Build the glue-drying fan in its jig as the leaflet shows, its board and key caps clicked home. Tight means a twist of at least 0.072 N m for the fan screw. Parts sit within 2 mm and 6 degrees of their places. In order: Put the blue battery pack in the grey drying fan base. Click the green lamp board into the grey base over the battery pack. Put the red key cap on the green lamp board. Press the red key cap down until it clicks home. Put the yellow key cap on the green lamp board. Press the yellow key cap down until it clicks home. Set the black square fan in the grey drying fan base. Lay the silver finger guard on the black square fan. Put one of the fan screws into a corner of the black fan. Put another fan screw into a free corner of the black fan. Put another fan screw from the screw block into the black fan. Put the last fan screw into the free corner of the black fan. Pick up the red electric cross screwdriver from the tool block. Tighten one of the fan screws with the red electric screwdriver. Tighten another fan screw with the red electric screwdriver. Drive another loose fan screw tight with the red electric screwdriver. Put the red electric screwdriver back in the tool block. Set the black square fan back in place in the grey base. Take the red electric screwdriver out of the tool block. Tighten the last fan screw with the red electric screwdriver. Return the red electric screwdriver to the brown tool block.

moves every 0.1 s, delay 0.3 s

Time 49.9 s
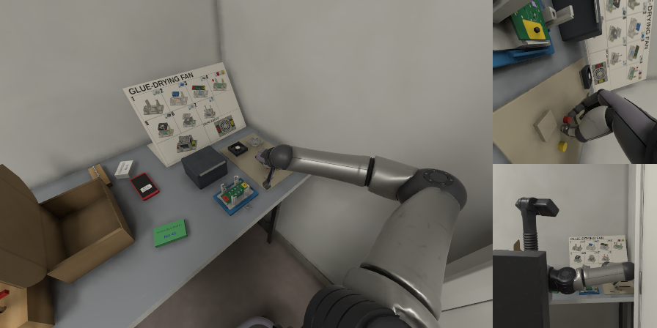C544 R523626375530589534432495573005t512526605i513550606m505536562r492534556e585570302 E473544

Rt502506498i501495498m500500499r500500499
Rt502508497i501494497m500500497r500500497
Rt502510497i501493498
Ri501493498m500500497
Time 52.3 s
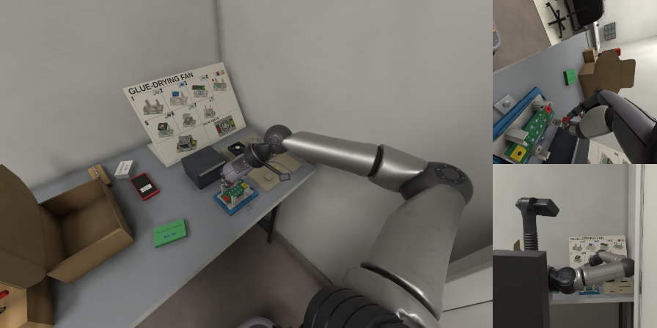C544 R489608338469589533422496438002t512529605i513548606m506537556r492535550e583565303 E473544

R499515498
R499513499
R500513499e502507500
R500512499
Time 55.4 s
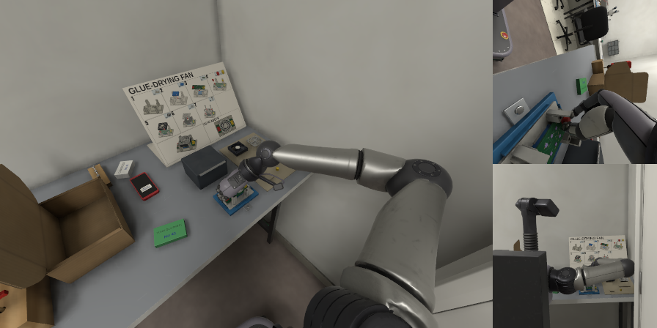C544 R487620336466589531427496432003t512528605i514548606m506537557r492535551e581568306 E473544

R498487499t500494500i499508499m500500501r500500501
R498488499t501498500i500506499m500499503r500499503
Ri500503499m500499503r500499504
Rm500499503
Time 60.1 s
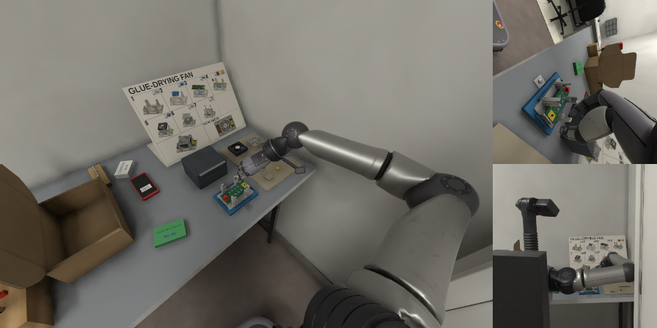C544 R508612354476589538413497452012t512522605i513557605m505537562r492534555e589571298 E473544

R546503538501515498500
R537506531501513498500
R526510521501509499500
R515511512500506499500
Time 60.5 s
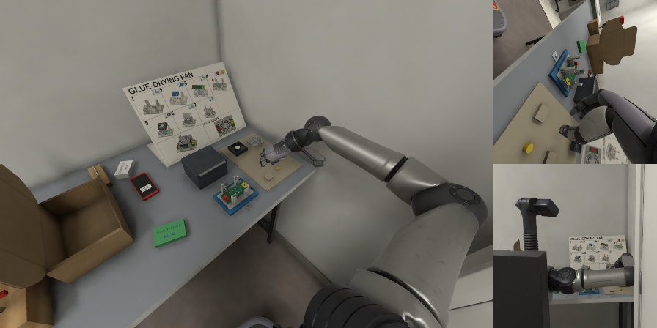C544 R526613368485589543405499470012t512522605i513557605m505537562r492534555e591573296 E473544

hold
hold
hold
hold
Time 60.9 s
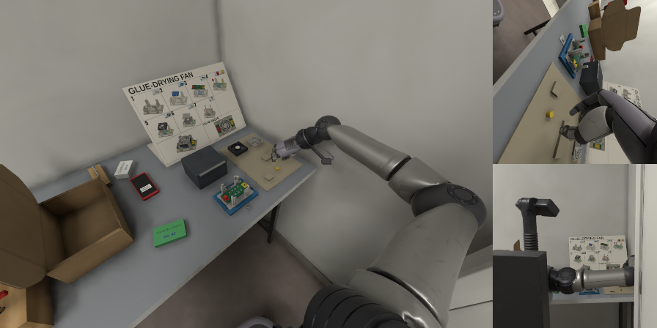C544 R533616374490589544402500478012t512522605i513557605m505537562r492534555e591573296 E473544

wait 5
R498510495
R496521492
R496526493
R497522497
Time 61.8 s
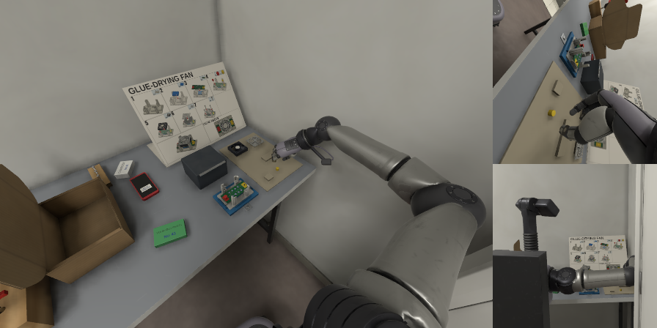C544 R533617374490589544402500478012t512522605i513557605m505537562r492534555e591573296 E473544

R498514499
hold
R499502500501500500500
hold
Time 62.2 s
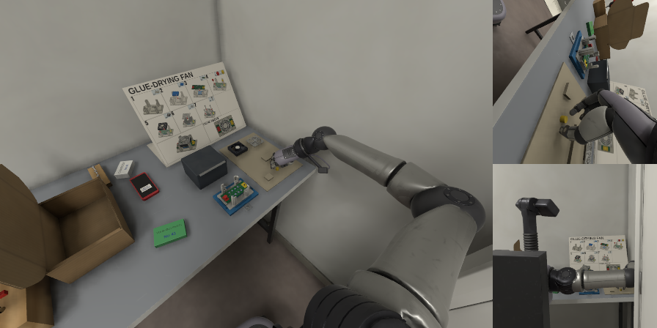C544 R532625373490589544402500478012t513522605i513557605m505537562r492534555e591575296 E473544

hold
hold
Rt500506500i500495500
hold
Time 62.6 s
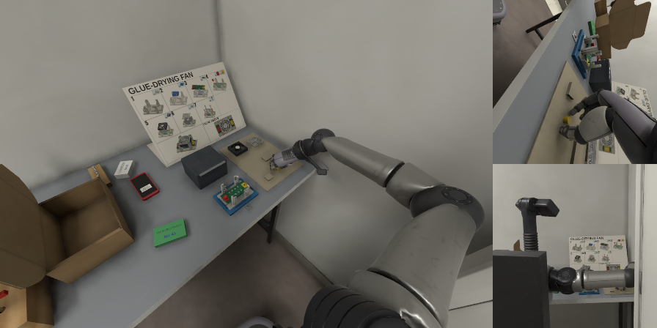C544 R532625373490589545402500478012t513522605i513557605m505537562r492534555e591575296 E473544

Rt500506500i500494500
Rt500505500i500494500
Rt500505500i501494500
Rt500505500i501493500
Rt501503499i501495499
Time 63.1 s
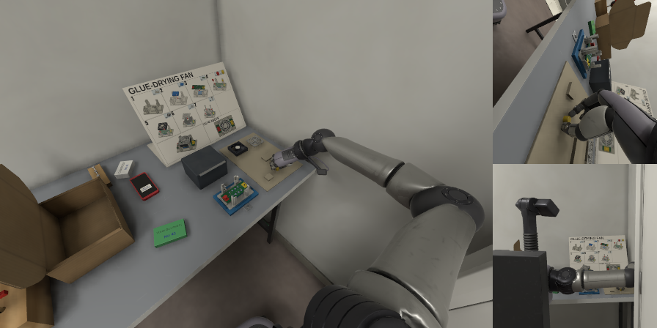C544 R532625373490589545402500478003t512528605i513552606m505537562r492534555e591575296 E473544

Rt501507498i501492497m500500498r500500499
Rt501507497m500500497r500500497
Rt501509497i502491497
Rm500500497
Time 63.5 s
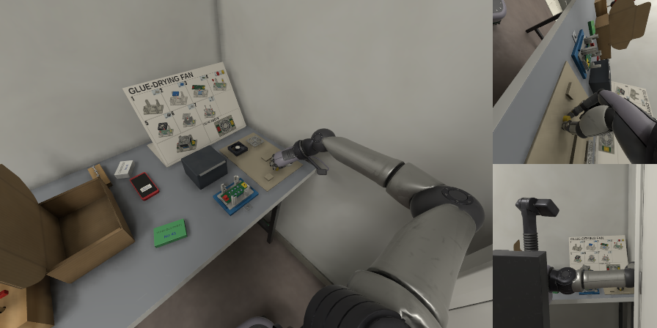C544 R532625373490589545402500478001t513530605i513550606m505537562r492534555e591575296 E473544

Rr500500498
hold
Rm500500498r500501498
R499498498
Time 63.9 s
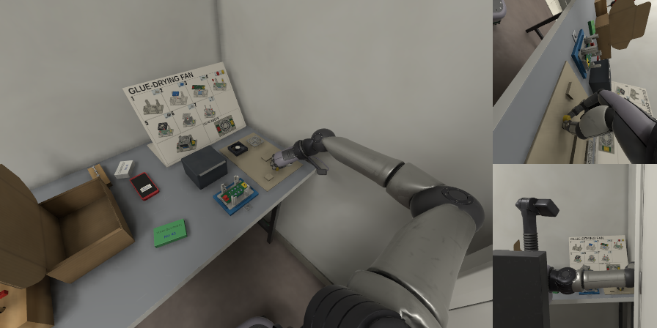C544 R532625373490589545402500478000t513530605i514550606m505537558r492534552e591575296 E473544

R498486497500499500500
R494472495500497500500
R482466487500491500500
R469468477500485500500t500507499i500492498
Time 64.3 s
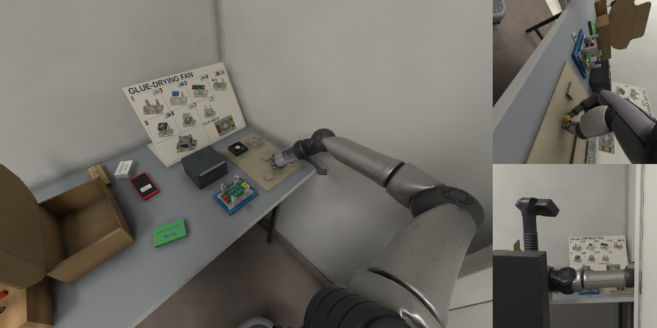C544 R532625373490589545402500478000t513530605i514550606m505537557r492535550e592575296 E473544

R459474470500480500500t501507499
R455480466500478500500
R455482466500477500500r500500501
R455484466500477500500e487489513
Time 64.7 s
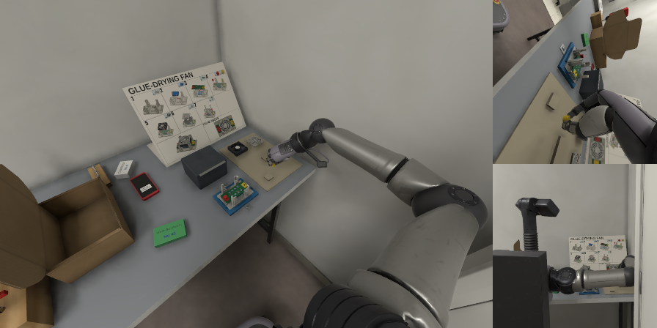C544 R523614367484589543407500464001t512530605i513549606m505537556r492535550e591573296 E473544

R459486469500479500500e486492514
R464491473500482500500e487492512
R475501481500487501500
R485510489
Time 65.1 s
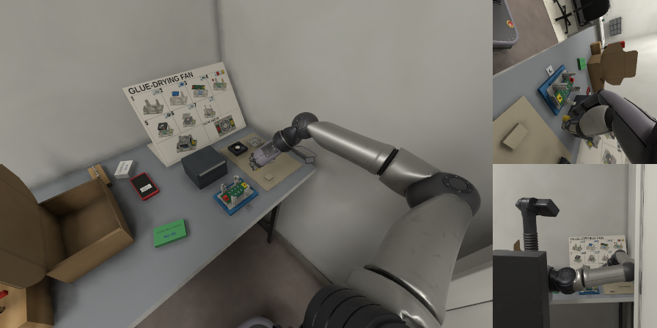C544 R508608355473589537419500441001t513530605i513549606m505537556r492535551e587569300 E473544

R494515495
R498515498500499500500
R499513499
R499512499
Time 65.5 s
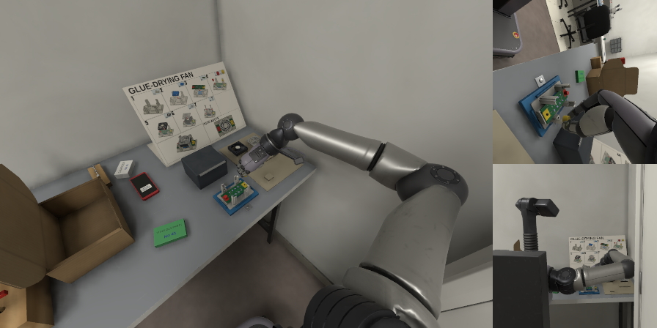C544 R502610350469589534426500432001t513530605i513549606m505537556r492535551e584568303 E473544

R499513499
R500512499
R500508499
hold
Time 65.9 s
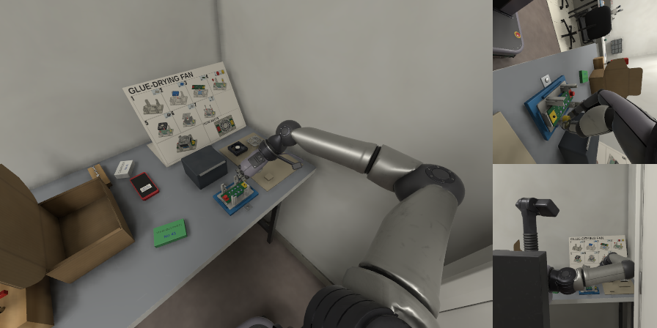C544 R502615350469589534427500432001t513530605i513549606m505537556r492535551e584568303 E473544

hold
hold
hold
hold
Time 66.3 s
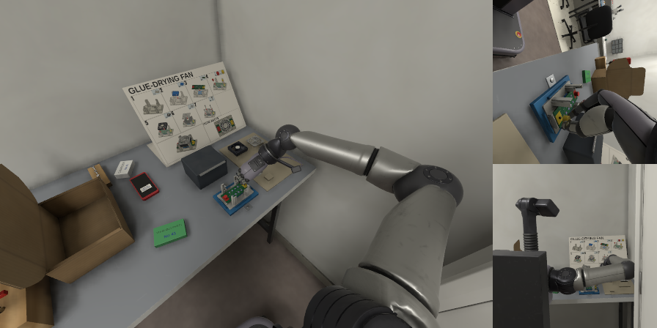C544 R502617350469589534426500432001t513530605i513549606m505537556r492535551e584569303 E473544

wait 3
R499501500
R500502500
R500504500
R500504499
R500504499
R499504499
R499504499
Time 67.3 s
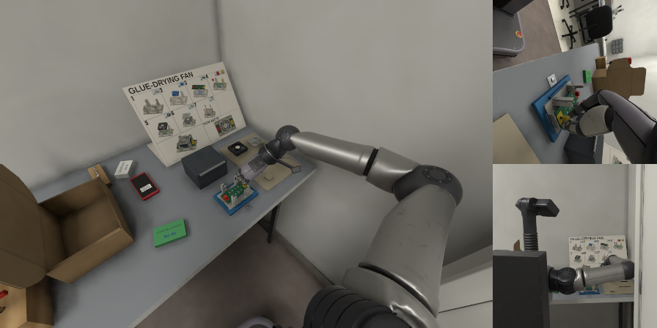C544 R502618350469589534427500432001t513530605i513549606m505537556r492535551e584569303 E473544

hold
hold
hold
Rt501505499i501496499
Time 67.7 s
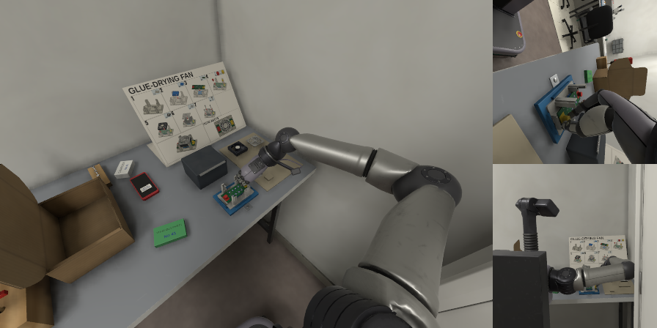C544 R502620350469589534427500432001t513530605i513549606m505537556r492535551e584569303 E473544

R499501500t500501500i500499500
R499500500t500499500i500501500
R499499500t500498500i499502500
R498493498t500496500i499504500
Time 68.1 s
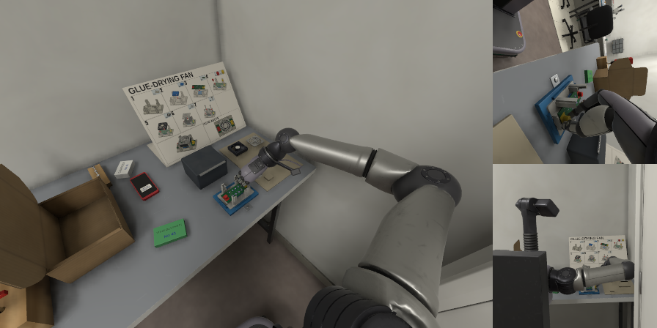C544 R502620350469589534427500432001t513529606i513550606m505537556r492535551e584569303 E473544

R497488497t500494499i499506499m500500501r500500501
R497488497i500505499m500499503r500499502
Ri500502499m500499503r500499503
Rt500499500m500499503r500499503
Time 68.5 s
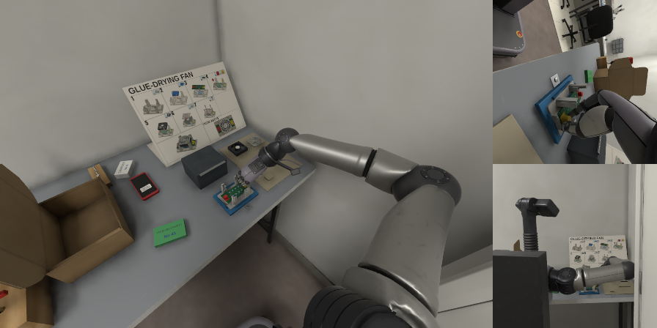C544 R501619350469589534427500432006t512526606i513553607m505537557r492535551e584569303 E473544

Rm500500502
Rt501501500m500500502
Rr500500501
Rt500507499i500495500m500501502
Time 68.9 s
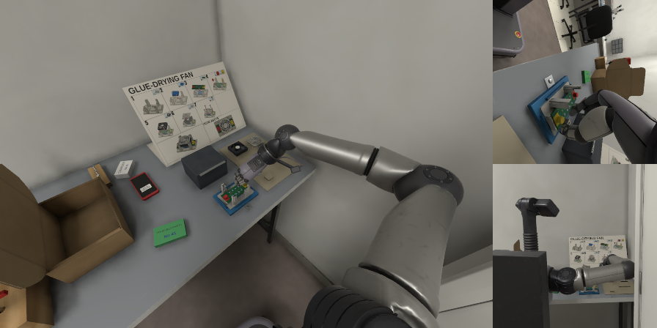C544 R501617349469589534426500432010t512523605i513556605m505536561r492534555e584569303 E473544

Rm500501501
Rt500506500i501495500
Rt500504500i501494500
Rt500504500i501495500
Rt500504500i500494500
Rt500504500i500494500
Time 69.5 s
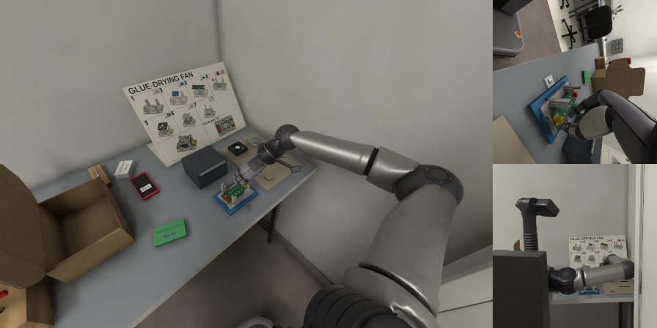C544 R501617349469589534427500432002t513529604i513550606m505536562r492534555e584569303 E473544

Rt500504500
Rt500503499i501495498
Rt500506498i501494498m500500498r500500498
Rm500500497
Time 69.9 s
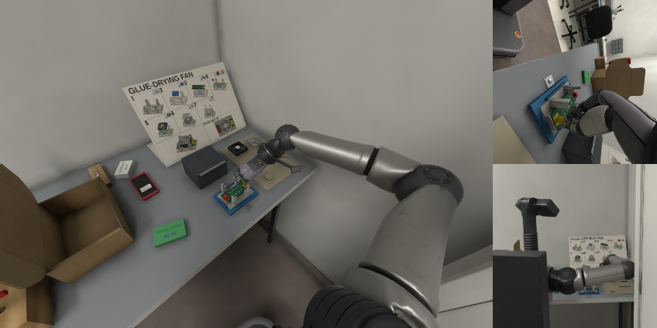C544 R501617349469589534427500432000t513533605i514544606m505536562r492534555e584569303 E473544

Rt500505499i500498500m500500498
hold
Rt501507498i501496498
Ri501495498m500500499r500501499
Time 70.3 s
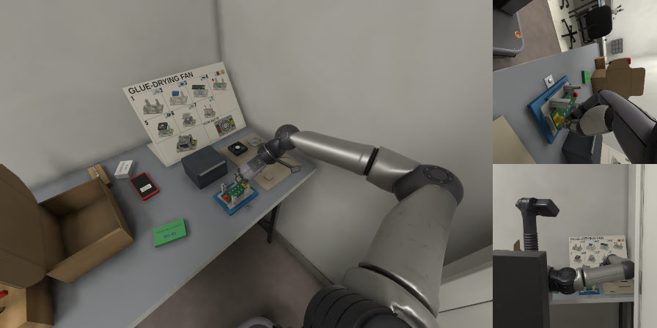C544 R501617349469589534427500432000t512533605i514542605m505537560r492534554e584569303 E473544

R500501499m500500498r500501498
R500504499
R500505499
R499506499t501504498i501495498m500500499r500500499
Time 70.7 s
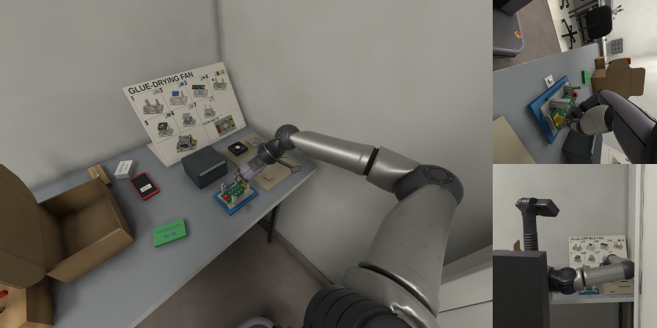C544 R501617349469589534427500432000t512535605i514543605m505537559r492534553e584569303 E473544

R499506499t501504498
R499507499t502509497i502492497
Rt503513496i502488496m500501498r500501498
R500506500i502487495m500500497
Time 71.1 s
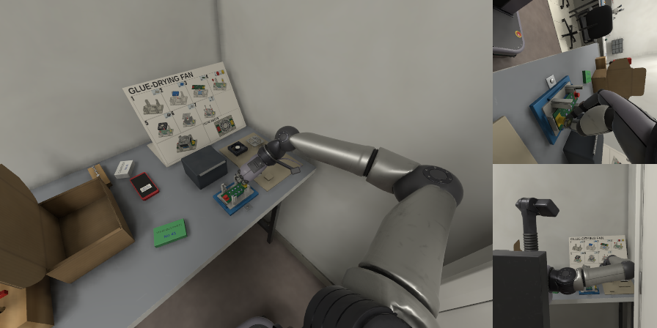C544 R501618349468589534426500432000t511534604i514543605m505537557r492535551e584569303 E473544

Rr500500498
R500506500t503513496i501488495m500500498r500501498
Rm500501498
Rr500501498
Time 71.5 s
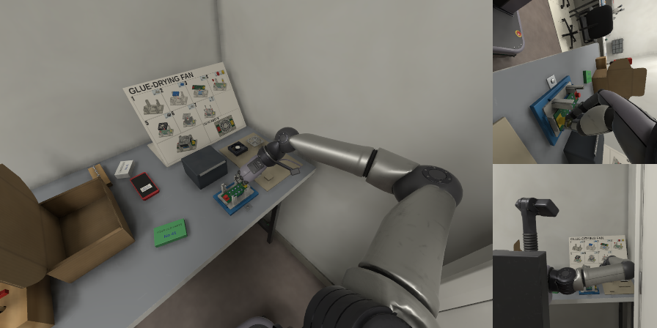C544 R501619350468588534427500432000t509535604i514541605m505537555r492535549e584569304 E473544

hold
hold
R500506501
R500508501
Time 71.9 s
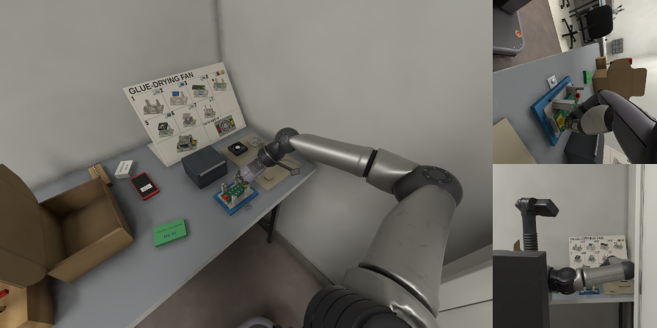C544 R501619349468588534426500432000t509535604i514540605m505538553r492536547e584569304 E473544

hold
Rt504502500i500502501m500499502r500499502
Rm500499504r500498504
Rt504503500i500501500
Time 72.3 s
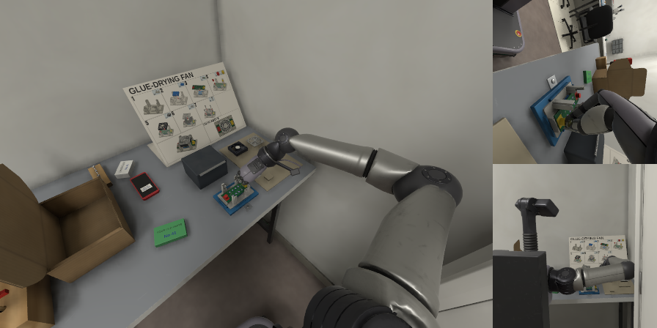C544 R501619350468588535426500432000t508535604i514540605m505538553r492536547e584569304 E473544

Rt505510497i501492497
Ri502489496
R500507500i502487495m500500499r500501499
R500508500
